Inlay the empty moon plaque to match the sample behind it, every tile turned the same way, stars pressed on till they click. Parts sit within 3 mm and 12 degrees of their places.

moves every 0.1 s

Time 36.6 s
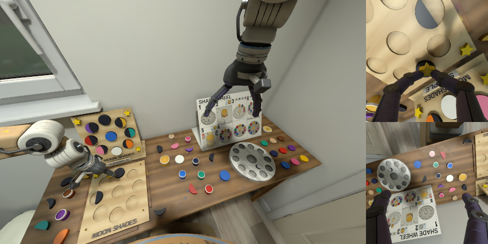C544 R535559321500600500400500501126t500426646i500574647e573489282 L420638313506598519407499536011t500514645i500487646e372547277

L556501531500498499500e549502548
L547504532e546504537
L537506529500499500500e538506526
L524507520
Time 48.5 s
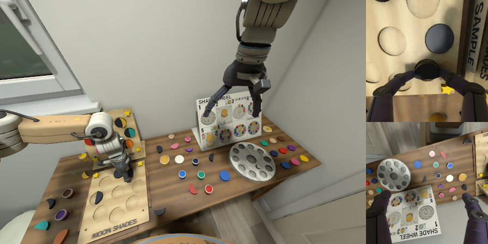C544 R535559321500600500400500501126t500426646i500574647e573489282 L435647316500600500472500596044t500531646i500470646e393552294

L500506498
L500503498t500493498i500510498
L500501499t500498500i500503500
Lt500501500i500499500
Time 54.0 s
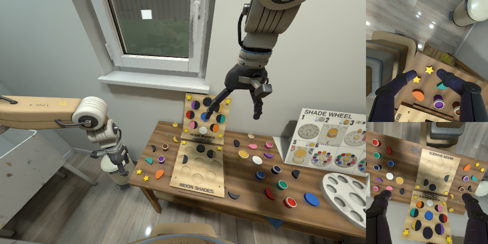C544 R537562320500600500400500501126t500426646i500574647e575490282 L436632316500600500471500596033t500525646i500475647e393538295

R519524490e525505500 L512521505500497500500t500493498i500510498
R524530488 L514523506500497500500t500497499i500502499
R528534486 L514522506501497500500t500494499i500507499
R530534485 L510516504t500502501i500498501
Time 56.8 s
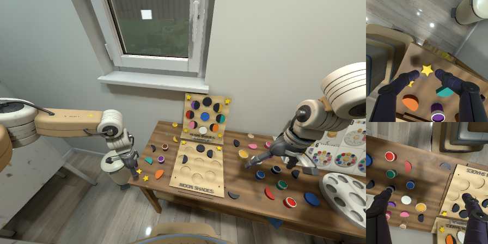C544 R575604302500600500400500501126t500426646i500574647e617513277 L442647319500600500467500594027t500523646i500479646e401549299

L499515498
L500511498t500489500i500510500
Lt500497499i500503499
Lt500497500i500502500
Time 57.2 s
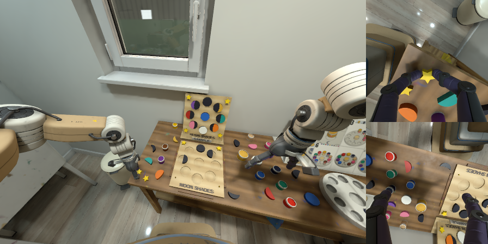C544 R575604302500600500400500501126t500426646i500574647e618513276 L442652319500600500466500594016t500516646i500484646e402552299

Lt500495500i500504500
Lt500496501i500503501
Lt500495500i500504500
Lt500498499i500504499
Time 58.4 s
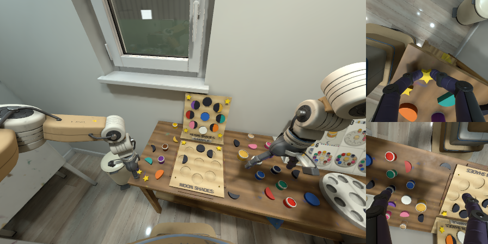C544 R575604302500600500400500501126t500426646i500574647e618513276 L442652319500600500466500594011t500513646i500486646e402552299

L499492499
L505486498500501500500
L516479496500503500500
L531479494500504500500
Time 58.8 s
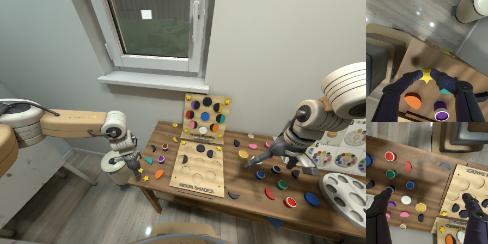C544 R575604302500600500400500501126t500426646i500574647e618513277 L447646318500600501469499595011t500513646i500486646e403549300

L547484492499506500500
L558490490499508500500e550497512
L562496489500509500500e557499509
L559498488500509500500
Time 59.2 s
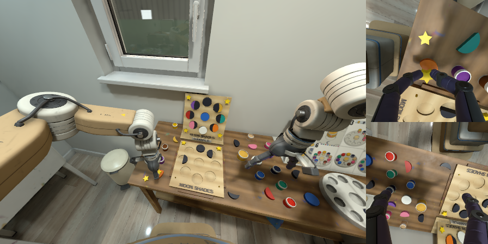C544 R575604302500600500400500501126t500426646i500574647e617513277 L472643314500600500481500598011t500513646i500486646e423548304

L552499489500508500500
L540499491500506499500
L527499494501504499500
L514498497
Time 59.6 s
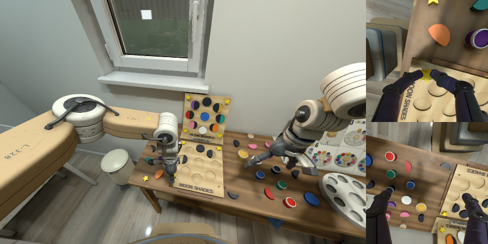C544 R575604302500600500400500501126t500426646i500574647e617513277 L487643311500600500489500599011t500513646i500486646e440549303

L505498498
L500499499
hold
hold
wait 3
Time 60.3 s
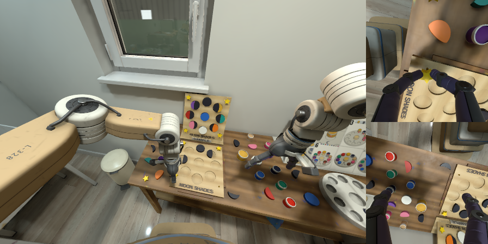C544 R575604302500600500400500501126t500426646i500574647e617513277 L488643311500600500488500599011t500513646i500486646e441549303

L498498499
hold
hold
L499499499
L499500499
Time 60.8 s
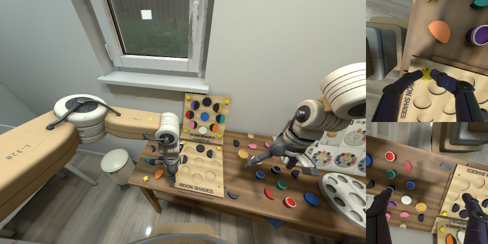C544 R575604302500600500400500501126t500426646i500574647e617513277 L488643311500600500488500599011t500513646i500486646e441549303

L500506499
L500512500
L499510500
L499505499
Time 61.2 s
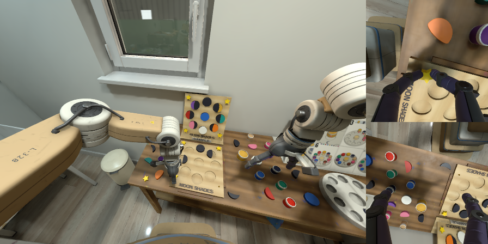C544 R575604302500600500400500501126t500426646i500574647e617513277 L488647312500600500488500599011t500513646i500486646e442552303

L499503498
L499502498
hold
L499500499
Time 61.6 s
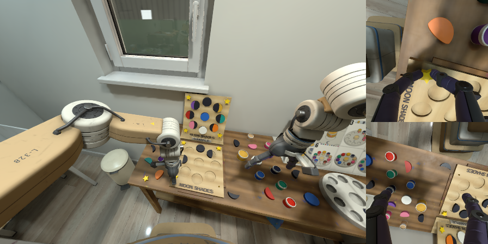C544 R575604302500600500400500501126t500426646i500574647e617513277 L488648312500600500488500599011t500513646i500486646e442553303

hold
hold
Lt500492497i500513495
Lt500497499i500505499
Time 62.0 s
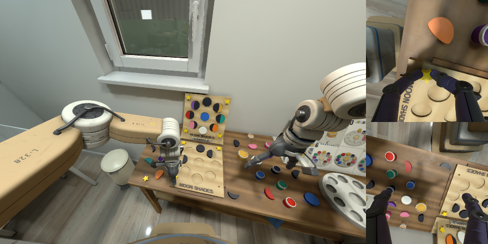C544 R575604302500600500400500501126t500426646i500574647e617513277 L488648312500600500488500599011t500513646i500486646e442553303

Lt500501500i500499500
Lt500503500i500497500
Lt500505500i500495500
Lt500507500i500494500
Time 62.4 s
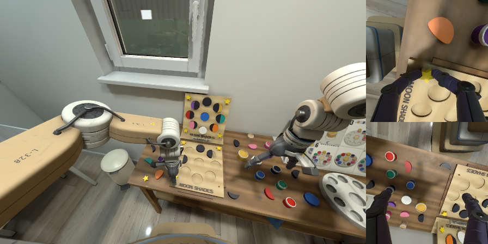C544 R575604302500600500400500501126t500426646i500574647e617513277 L488648312500600500488500599019t500518646i500482647e442553303

Li500496500
Lt500503500
L499498499
L499492499
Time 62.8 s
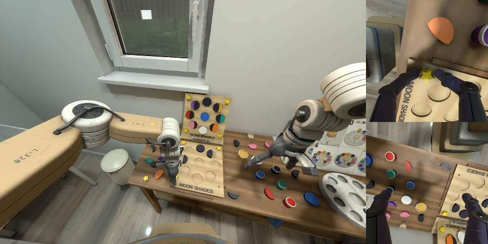C544 R575604302500600500400500501126t500426646i500574647e617513277 L488648312500600500488500599026t500522646i500479647e442553303

L500487500
L500489508
L501495517
L501500513
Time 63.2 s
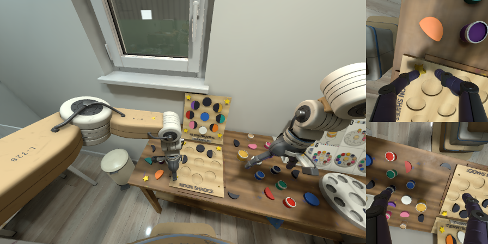C544 R575604302500600500400500501126t500426646i500574647e617513277 L489645317500600500488500599026t500522646i500479647e443550303

L500502504500500500500
L499504499
L498506498
L498507499
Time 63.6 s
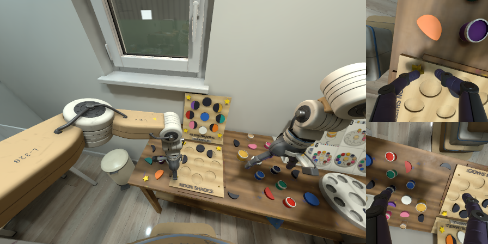C544 R575604302500600500400500501126t500426646i500574647e617513277 L489646317500600499489501599025t500522646i500480645e444551303

L498509500
hold
Li500498504
hold
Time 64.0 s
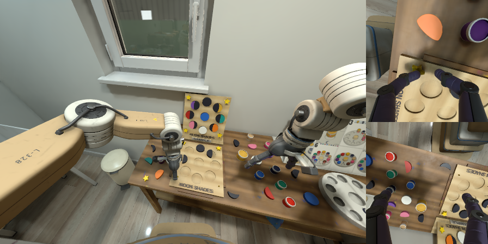C544 R575604303500600500400500501126t500426646i500574647e617513278 L489647317500600498489502599025t500522646i500480644e444552303

Li500497505
Rt500504500i500496500 L498506500
R501501500500499500500t500512500i500488500 L498500500i500496505
R505503500500498500500t500512500 L496492500
R511507501500496500500t500510499i500489499 L485486497
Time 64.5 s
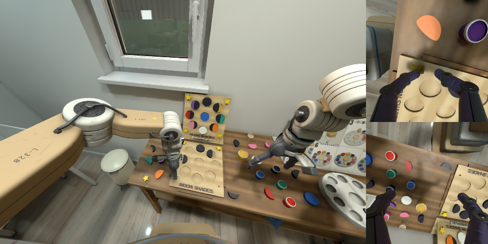C544 R576605303500600500400500500111t500436646i500563647e618514277 L488645317500600499489501599027t500522646i500478648e443551303

R516512502501494500500t500507500i500489500 L472482493i500499500
R521516502501493500500t500505500i500489500 L458482489i500502498
R524518504500492499500t500505500i500488500 L449483488
R526519505500491499500t500506500i500489500 L445483488e447485498
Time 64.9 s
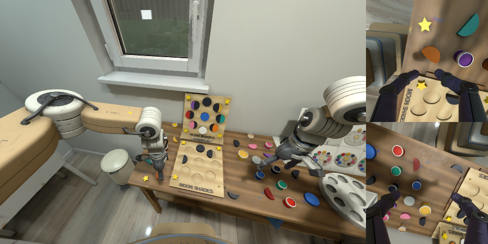C544 R585613304500600500401499489090t500444646i500551647e623520274 L472638314500600501488499599027t500522646i500478648e424546305

R527519505501491500500t500507500i500488500 L445482488e451475494
R529519504501490500500t500508500i500489500e512519492 L445480487e450473488
R529518505501490499500t500508500i500495500 L447479487e451480484
R528518505501491499500t500508500i500496500 L447480487e451485479
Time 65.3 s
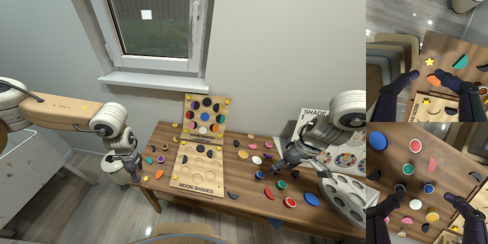C544 R598622307499600500403499475069t500453646i500538647e628527270 L449630309501600501488499599027t500522646i500479647e402536300

R528516506501491499500t500508500e507518495 L448478488e455484475
R529516506500490499500t500498500e507518495 L454479490
R530516505500490500500t500505499i500487498e504514497 L461482491e470486476
R531516506501489500500t500504500i500499500e503513497 L470486493e480487481
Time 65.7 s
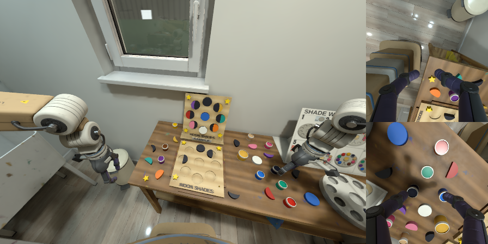C544 R610628309500600499407499463063t500457646i500537647e631534267 L431623305501600501488500599027t500522646i500479647e383529288

R532515507501489499500t500510499i500489498e502513499 L482490496e488490488
R532515506501489499500t500502500i500506500 L492495497e497495496
R533514507501489500500i500505500
R533512507501489500500e497511505
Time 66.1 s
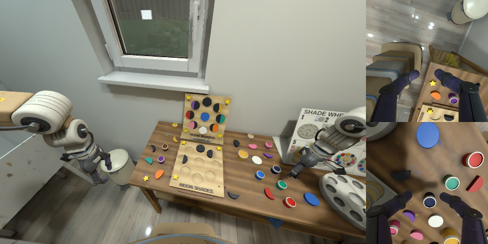C544 R626637313499600499416499446053t500464646i500533646e632539267 L424620303500600500488500599027t500522646i500479647e380527285

R532512506501489499500
R530511505501490499500
R525509505501491499500 L499499499
R516507503501494499500
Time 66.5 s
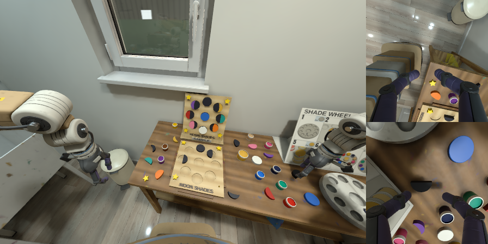C544 R640642316499600500425499434056t500463646i500536646e629543270 L424619303500600500488500599027t500522646i500479647e380527285

R508505502500497499500e494509507
R503502500500499499500e496507504
hold
hold
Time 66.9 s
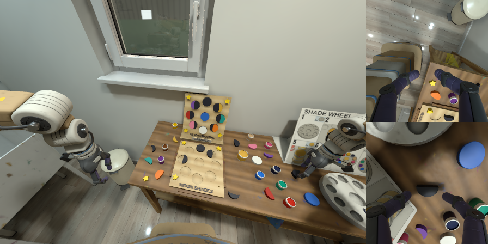C544 R642644317500600500427500432056t500463646i500536646e628545272 L424619303500600500488500599027t500522646i500479647e380527285

hold
R499506498
R499513497
R499514498
